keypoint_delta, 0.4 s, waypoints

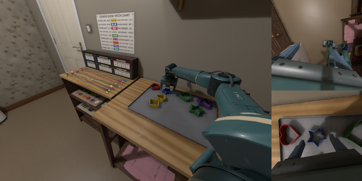R 253 426 676, 14 93 35, 92 1 -39, 82. L -529 178 -62, 0 100 0, 85 0 53, 110. Base. Head -32 33. Camera 473, 0 55 84, 100 0 0

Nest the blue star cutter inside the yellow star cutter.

R500517501500500500499500499 B500500500
